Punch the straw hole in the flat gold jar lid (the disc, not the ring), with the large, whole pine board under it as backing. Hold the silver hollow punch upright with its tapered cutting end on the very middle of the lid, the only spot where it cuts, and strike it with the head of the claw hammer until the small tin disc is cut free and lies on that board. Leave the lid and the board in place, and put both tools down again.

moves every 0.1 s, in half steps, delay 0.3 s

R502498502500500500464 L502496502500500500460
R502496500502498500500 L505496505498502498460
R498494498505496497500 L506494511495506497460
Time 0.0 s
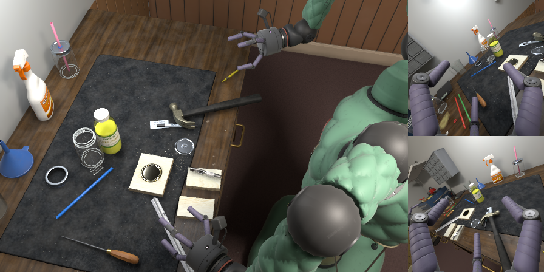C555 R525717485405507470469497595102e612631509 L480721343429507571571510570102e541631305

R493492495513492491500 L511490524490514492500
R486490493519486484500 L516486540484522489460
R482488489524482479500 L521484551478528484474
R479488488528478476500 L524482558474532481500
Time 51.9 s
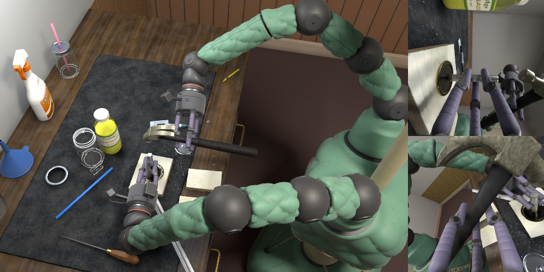C555 R486731405485534407404516522037e573669467 L458759407509502600451413506022e512693338

R484472471464530485500
R484474471464530485500
R484474471466530484500
R484474473469528486500
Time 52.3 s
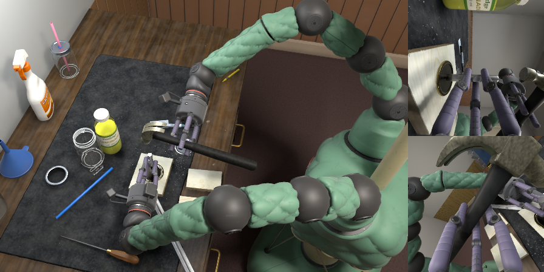C555 R483728400471517406411532533037e573669466 L458759407509502600451413506022e512693338

R487478478473524489500
R493484485480516492500
R496488493489510496500
L502500502
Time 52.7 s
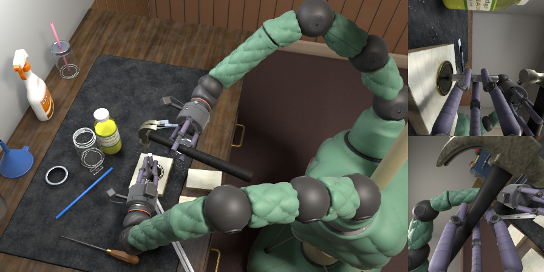C555 R480725395456503410421546540037e574668463 L458759407509502600451413506022e512693338

hold
hold
hold
hold
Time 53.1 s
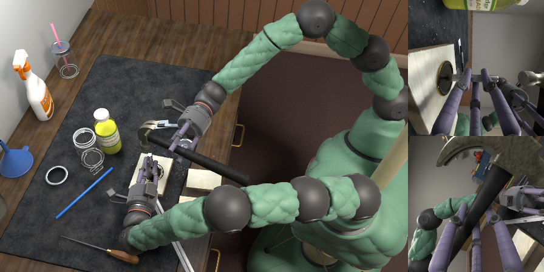C555 R479724394453500412424551541037e574668462 L458759407509502600451413506022e512693338

R502494500503500504500
R504492501
hold
R504492501
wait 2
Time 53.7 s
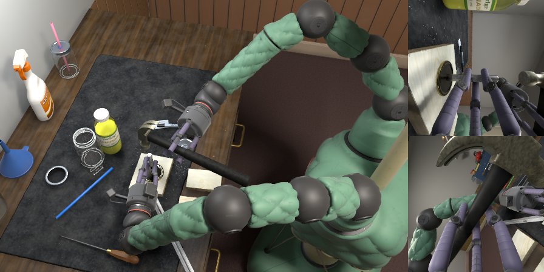C555 R479724394453500412424550541037e574668462 L458759407509502600451413506022e512693338

R508426500514500528500
R513358502530500555500
R519296502540500578500
R521312502539500574500
R510474500510500520500e504488501
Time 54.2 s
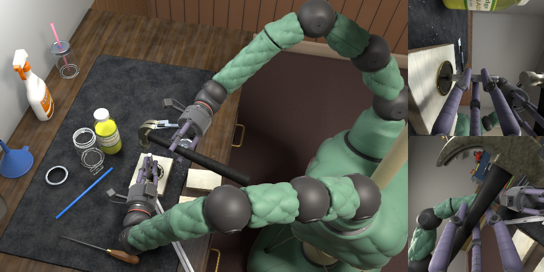C555 R479720394452500412421544543037e578663462 L458759407509502600450413506022e512693338

R500656498478500462500e424566507
R489792498455500417500
R487826498446500407500
R494772499456500421500
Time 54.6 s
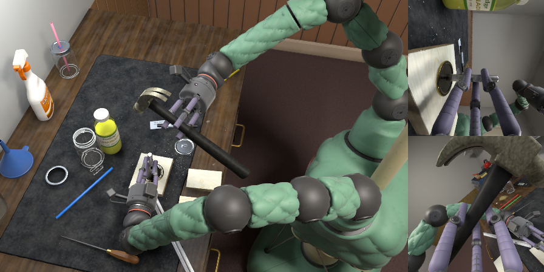C555 R482699394453500412413511547037e583657462 L459759407509502600451413507022e512693338

R504594499486500472500
R518450498511500502460
R524354495525502523460
R518340498520502527460
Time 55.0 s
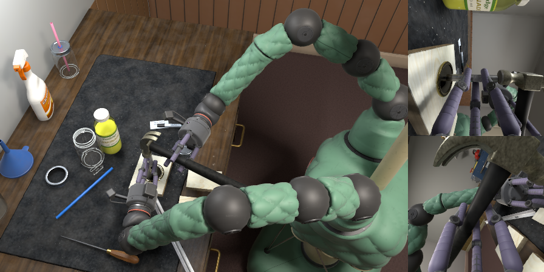C555 R478739394453495412422549539043e565680463 L458759407509502600450413506022e512693338

R511382502512502520490
R508454500503500505490
R502482502500500502490
hold
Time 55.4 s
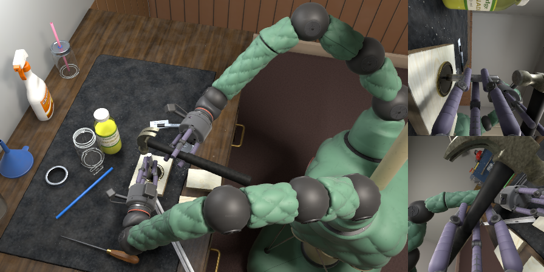C555 R480723394452500412418536544037e575666463 L458759407509502600451413506022e512693338

R504490501501500504500
hold
hold
hold
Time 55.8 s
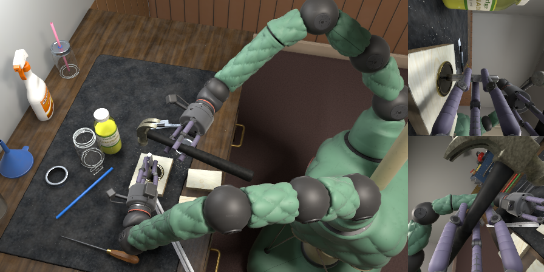C555 R481721394452500412418536545037e576665463 L458759407509502600450413506022e512693338

R501460504507500513500 L504494499
R500426508511500522500 L504488499
R498396513517500531500
R501388514517500533500 L506488499
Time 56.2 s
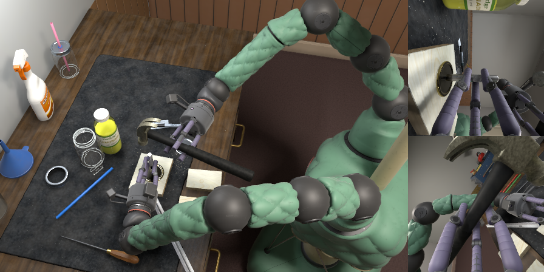C555 R481720394452500412417534545037e576664463 L458759407509502600450413506022e512693338

R501388514517500533500 L506494501
R499388515517500533500 L504498501
R501388514517500533500 L504502499
R500414512 L502506500
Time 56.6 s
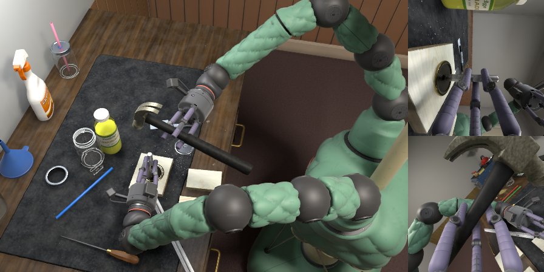C555 R480704396453500412413516547037e583658463 L459758407509503600451413507022e513692338

R506564499488500480500
R509732484462500432500
R511842475445500401500 L502500502
R513856473443500397500
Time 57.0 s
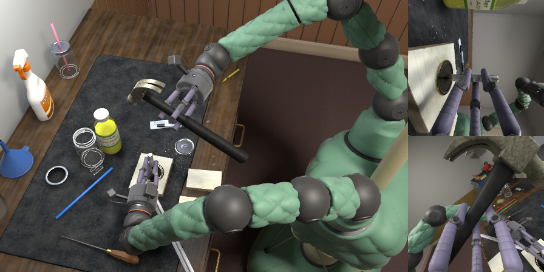C555 R480692397453500412412503547037e587654463 L459759407509503600451413507022e513693338

R514772479457500421500
R511578494489500478500
R515456503513500493500
R496500501500500500500 L498500500500500498500
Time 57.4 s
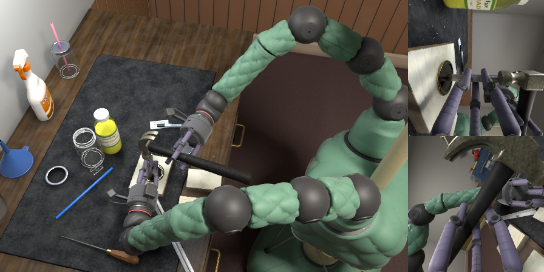C555 R479737394453494412421547539037e567678463 L459759407509502600450413506022e512693338

R492498502
L498500502
hold
R504502499497500495500
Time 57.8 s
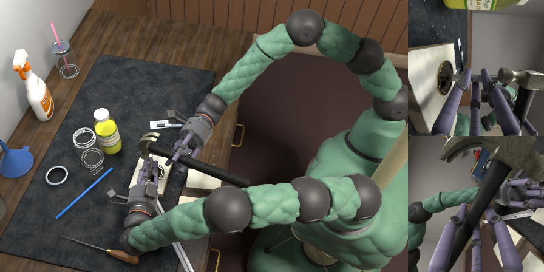C555 R479737394453494412420545540037e567678463 L458759407509501600449414506022e512694338

hold
hold
hold
hold
hold
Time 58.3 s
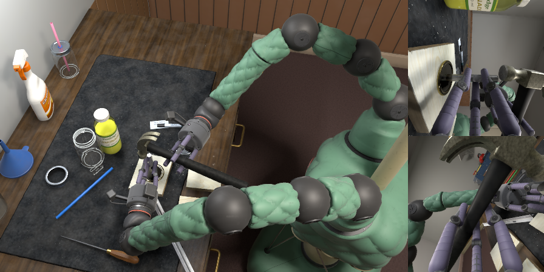C555 R479738394453491412419543539037e566680463 L458759407509502600449414506022e512693338

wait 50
R506450501507500507500 L500496502497500505500
R509398504518500519500 L500494502497500507500
R511344506525502532500 L502492502497500507500
R514320507529502541500 L508494500
R517320505529502543500
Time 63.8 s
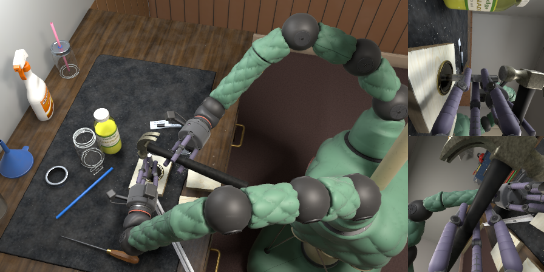C555 R479734394453493412418542540037e569676463 L458759407509502600450413506022e513693338

R514320507529502543500 L504500501
R514322507529502543500 L502502502
R514356507525502532500 L502506502
R512520500497500486500
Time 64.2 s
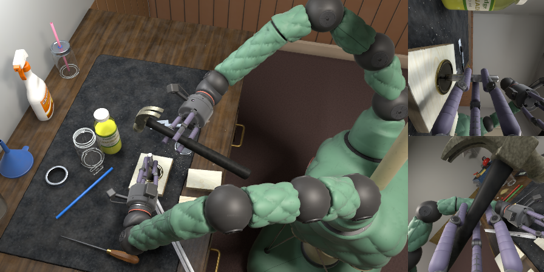C555 R481705395453497412412516546037e582660463 L458759407509503600452413507022e513692338

R509706494468500435500
R506832489448500402500
R506854489443502397500
R512774489456502421500
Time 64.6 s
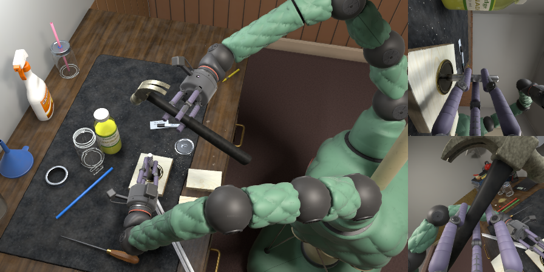C555 R482701395453501412413515547037e585657463 L459759407508502600452412506022e512693338

R517586494487502476500
R529454492512500498462
R494498501498500498500 L498500500500500498500
R486496503
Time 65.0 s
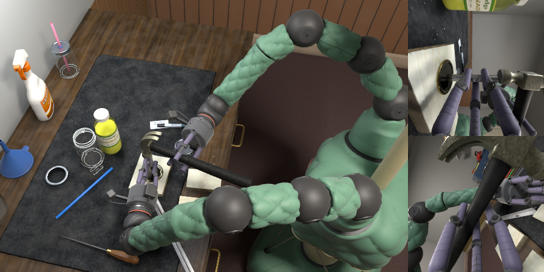C555 R482738395453494412421547540038e568678464 L458759407508503600452412506022e512693338

hold
R497504505494500493500 L500500502
hold
R502494500
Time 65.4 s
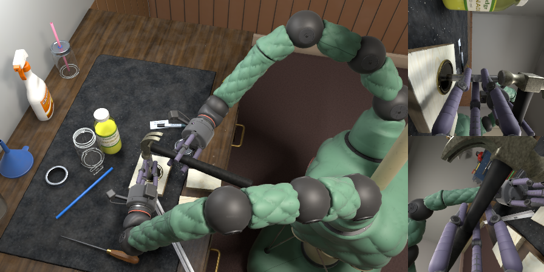C555 R481737395453493412419544540036e568678463 L458759407509502600450413506022e512693338

R502476500 L500498502
R502452500 L500496502
R502432502501498494500
R503414504503500495500 L500496502498500502500
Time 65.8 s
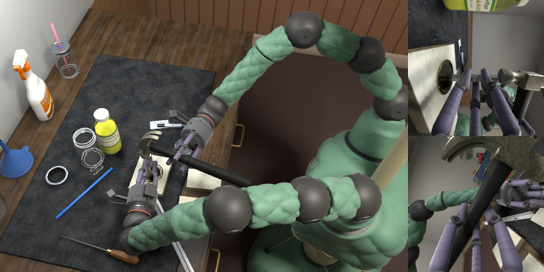C555 R480736395453493412421546539036e569677464 L458759407509502600451413506022e512693338

R503408505506498491500 L502500502
R505414505508498488500 L502504502
R503438505 L502504502
hold
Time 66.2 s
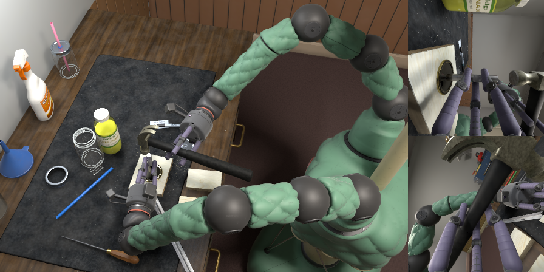C555 R480726395453497412424551539036e574670463 L458759407509503600451413507022e512693338

hold
hold
hold
hold
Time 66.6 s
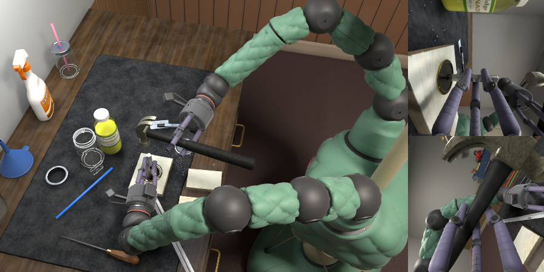C555 R481719396453501411426554540036e578665463 L458759407509502600451413506022e512693338

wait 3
R502496502
hold
hold
R503422504517500533500
R501350506533500565500
R500284508547500592500
R504304507546500587500
R505482503513500526500
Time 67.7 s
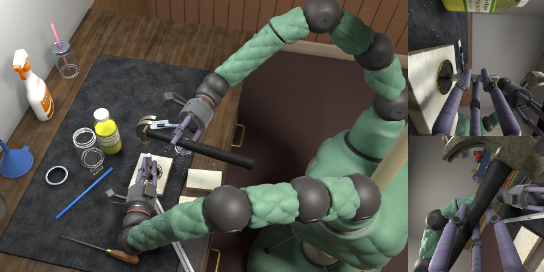C555 R480715396453501412422546542036e581661463 L458759407509502600451413506022e512693338

R509686496477500456500
R510824490451500410500
R512854489443502397500
R514772491455502419500
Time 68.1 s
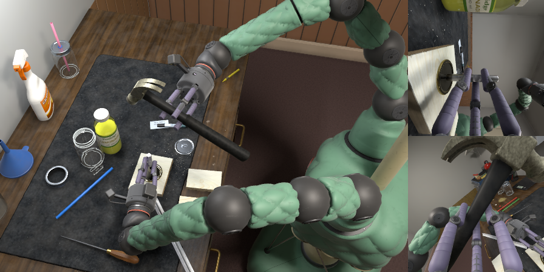C555 R481693397453502412412507547036e585657463 L458759407509502600452413506022e512693338

R515582495487502476500
R519434494519502504500
R515310495536500536500
R498166509548500578500
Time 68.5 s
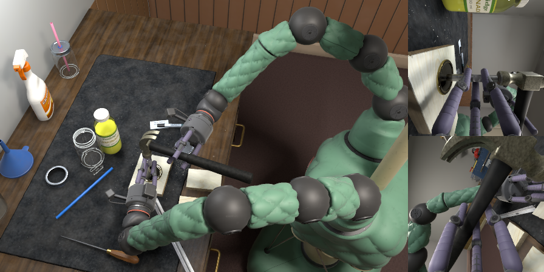C555 R480737396453494412421549538037e569678464 L458759407508503600451413507022e512693338

R489172518545500581500
R498410509511500516500
R505666497473500446500e428566508
R508816490450502406500
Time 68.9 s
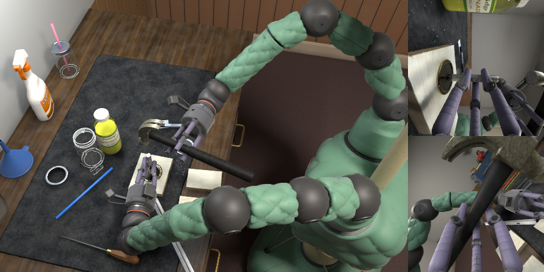C555 R481707396453500412413519546037e585658463 L458759407509502600451413506022e512694338

R510842490443502401500
R517718493465502436500
R518520496497500495500
R525400493521500512500
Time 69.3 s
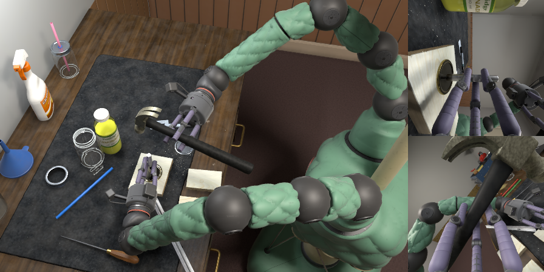C555 R481727395454501411421545542036e571673464 L457759407509502600451413506022e512693338

R514264497538500545500
R490130512551500590500
R491230514535500564500
R501492506497500495500
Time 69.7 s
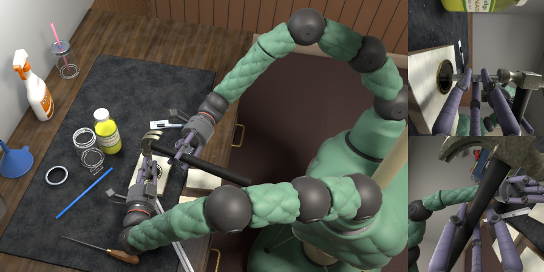C555 R483733395453500412420543542037e575668464 L457759407509502600451413506022e512694338

R507732494463500428500
R508834490446502403500
R513826491448502406500
R517660494474502454500
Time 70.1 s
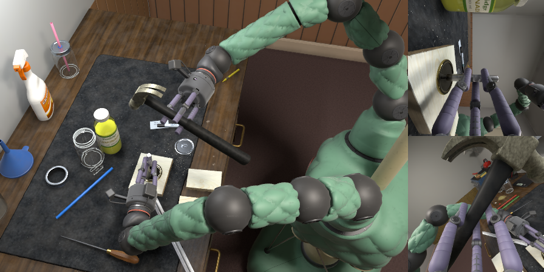C555 R481702396453502412413517546036e582661463 L458759407508502600452412506022e512694338

R516480499507502505500
R521368492530500529500
R506226501546500564500
R489126515552500594500
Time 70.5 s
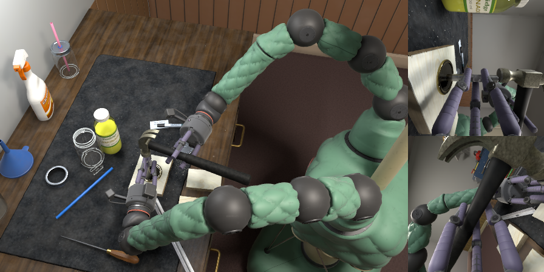C555 R481737396453496412423550539038e570677464 L458759407508503600453412507022e512694338

R496302513526500548500
R504570501486500472500
R509780492457500417500
R508842490445502401500e358668512
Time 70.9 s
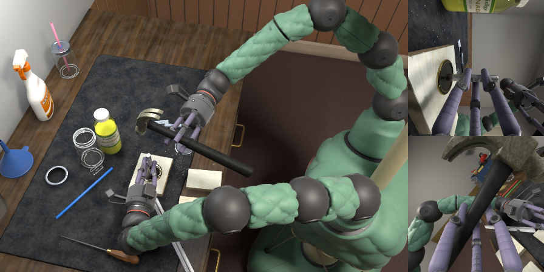C555 R481698396453501412412511546036e587656462 L458759407509502600452413506022e512694338

R515786493455502417500
R517602494484502471500
R522448496514500507500
R523362491522500516500
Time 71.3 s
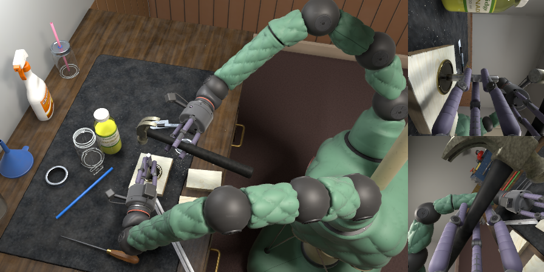C555 R481735395454500411424552539037e569676464 L457759407509502600451413506022e512693338

R515350495521498522500
R507382503516500529500
hold
hold
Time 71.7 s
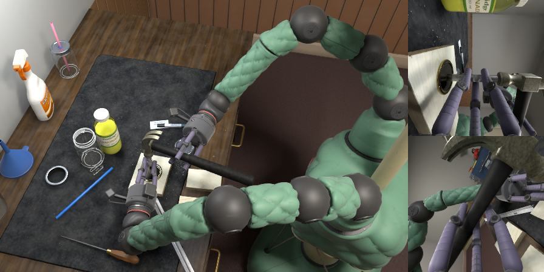C555 R483728395453501412421545542037e577666463 L457759407509502600451413506022e512694338

hold
hold
hold
hold
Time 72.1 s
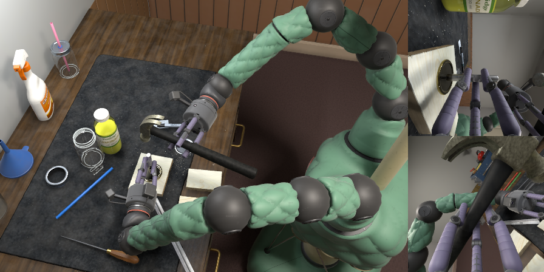C555 R483719395453501412418536544036e579663463 L457759407509502600451413506022e512693338

R502492502501500504500
hold
hold
hold
R491352508523498544500
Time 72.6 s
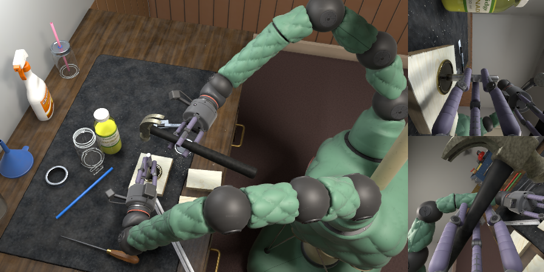C555 R483719395453501412418535544036e579663463 L458759407509502600451413506022e512693338

R486254511537498572500
R487366509518500537500
R504608499483502467500
R508798490454502413500
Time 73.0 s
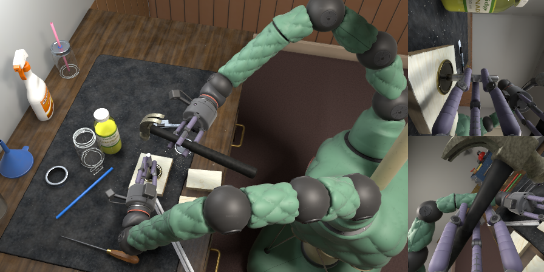C555 R482710395454501411414525545036e585658463 L457759407509502600451413506022e512693338

R508850490443502399500
R514774491455502419500
R517584494487502476500
R520434496517502505500
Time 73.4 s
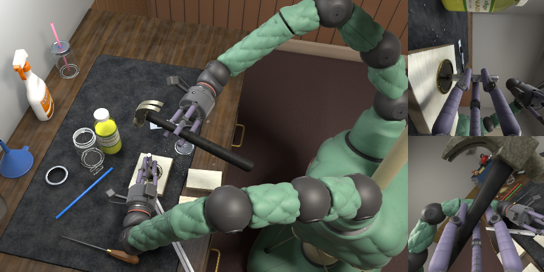C555 R481722395454501411419540543036e574670464 L458759407509502600451413506022e512693338

R514310497536502536500
R496166509548500578500
R491174516544500579500
R500412508509500516500
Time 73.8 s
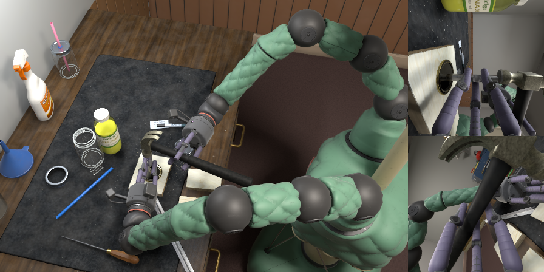C555 R483735394453500412421546541036e574671463 L458759407509502600452413506022e512694338

R506668499473500446500
R507818493450502406500e368640512
R510842490445502401500
R517718493
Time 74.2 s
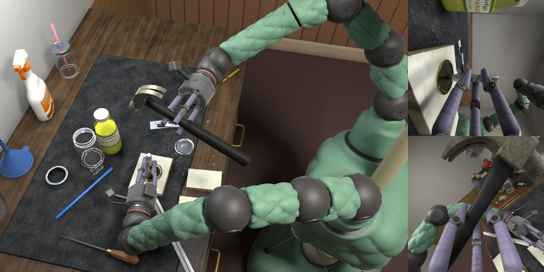C555 R481698396453502412412514546036e584659463 L458759407508502600452412506022e512694338

R517520494497502495500
R523398493518500511500
R512264498536500546500
R491130514551500590500
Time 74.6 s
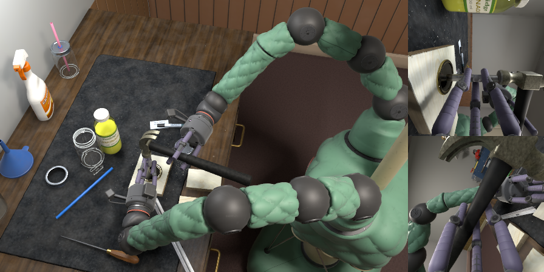C555 R481737395453496412422548539038e569677464 L458759407508503600452413506022e512694338

R491230516535500564500
R501492506499500494500
R507732494465500428500
R508834490446502405500
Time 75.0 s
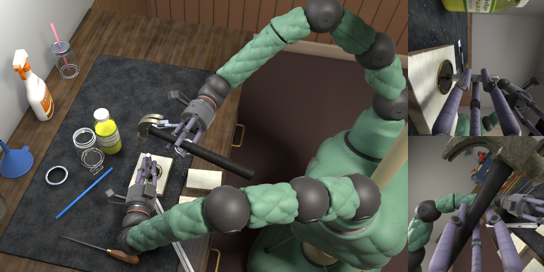C555 R481702396453500412413515546036e587655463 L458759407509502600451413506022e512693338

R513826491448502406500
R517662493474502454500
R516480497507502503500
R521368494530500527500
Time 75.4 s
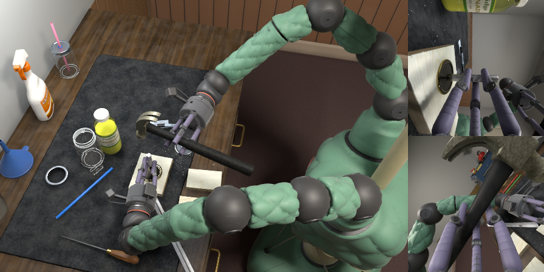C555 R481731395454501411423550541036e571674464 L457759407509502600451413506022e512693338

R506226501544500565500
R489124516552500594500
R496302513526500548500
R505570503487500474500
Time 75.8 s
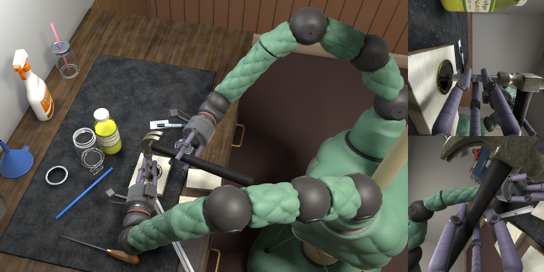C555 R482729394454501411420542542036e577666463 L457759407509501600451413506022e512694338

R509782492457500417500
R508844490445502401500
R514788491454502415500
R517600494484502471500
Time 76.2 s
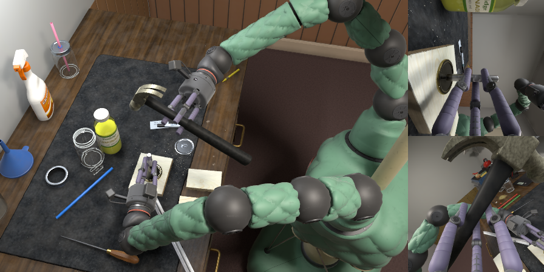C555 R481706396453502412414523546036e580663463 L458759407508502600452413506022e512693338

R520446496514502507500
R516324497531500534500
R499180506548500576500
R489156516546500585500
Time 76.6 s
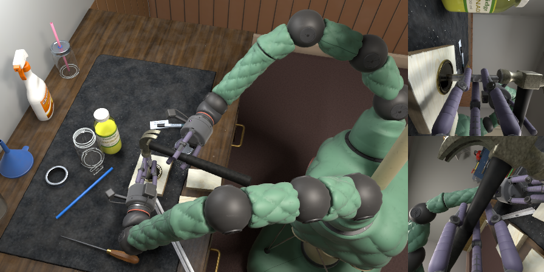C555 R482737395453497412422549540038e571676464 L458759407508503600453412507022e512693338

R498382509515500525500e533452500
R506644499476500454500
R509810492451500408500
R510842490443502401500
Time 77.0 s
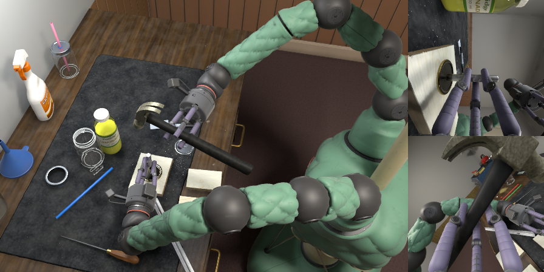C555 R481695396453501412412509547036e588655462 L458759407509502600452413506022e512693338

R515736493461502430500
R515540495496502489500
R521410494518500511500
R512280500535500544500
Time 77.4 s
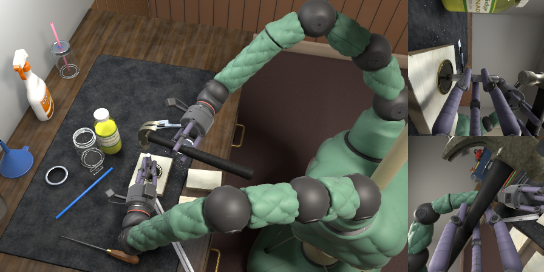C555 R481735395454498411424553538038e569676464 L457759407509502600451413506022e512693338

R492140512550500586500
R491210516539500572500
R499464506502500502500
R507712496467500435500
